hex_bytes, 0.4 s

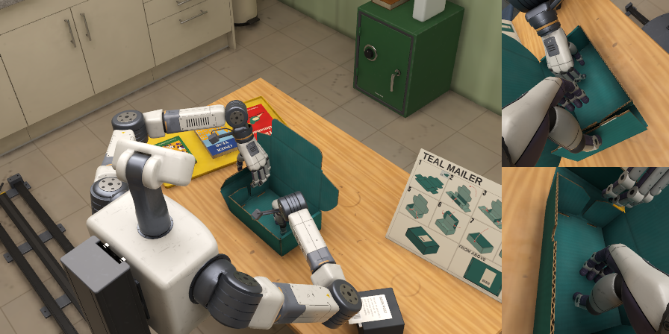R 1 1482 1321, 0 100 0, -20 0 98, 30, tips 15 24 124, 21 70 125, 4 69 125, -12 70 121, -27 72 109. L -97 1377 1445, -17 97 20, -63 -26 73, 58, tips 15 -9 125, 21 -82 125, 4 -81 125, -13 -82 121, -28 -84 109. Base. Camera 1500, -4 68 73, 100 6 0

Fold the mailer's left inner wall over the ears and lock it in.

800800800800800800A9A8008008007FC7F08088008008008008008008008008008078A968B84A81D8086417FA80E7FC800800800800800800800800800800800800800800800
